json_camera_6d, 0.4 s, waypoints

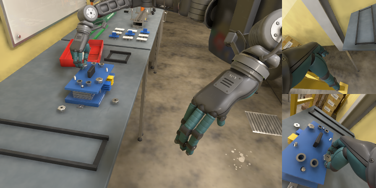R -264 -135 974, -5 83 56, -28 53 -80, 19, tips 15 32 123, 23 70 125, 6 62 124, -10 43 56. L 127 76 444, -6 83 56, 85 -26 46, 96, tips 15 12 123, 21 -106 124, 4 -106 125, -12 -107 122. Base. Camera 533, 5 -83 -56
{"right": {"position": [-0.264, -0.135, 0.974], "rotation": [0.958, 0.199, -0.204, -0.281, 0.527, -0.802], "gripper": 0.019, "thumb": [0.015, 0.032, 0.123], "index": [0.023, 0.070, 0.125], "middle": [0.006, 0.062, 0.124], "ring": [-0.010, 0.043, 0.056]}, "left": {"position": [0.127, 0.076, 0.444], "rotation": [-0.528, -0.501, 0.685, 0.847, -0.258, 0.464], "gripper": 0.096, "thumb": [0.015, 0.012, 0.123], "index": [0.021, -0.106, 0.124], "middle": [0.004, -0.106, 0.125], "ring": [-0.012, -0.107, 0.122]}, "base": [0.000, 0.000, 0.000]}

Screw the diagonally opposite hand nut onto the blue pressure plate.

{"right": {"position": [-0.258, -0.130, 0.973], "rotation": [0.633, 0.452, -0.629, -0.773, 0.326, -0.544], "gripper": 0.004, "thumb": [0.021, 0.054, 0.115], "index": [0.021, 0.058, 0.122], "middle": [0.006, 0.053, 0.120], "ring": [-0.010, 0.042, 0.056]}, "left": {"position": [0.129, 0.076, 0.443], "rotation": [-0.528, -0.499, 0.687, 0.847, -0.258, 0.464], "gripper": 0.096, "thumb": [0.015, 0.012, 0.123], "index": [0.021, -0.106, 0.124], "middle": [0.004, -0.106, 0.125], "ring": [-0.012, -0.107, 0.122]}, "base": [0.000, 0.000, 0.000]}
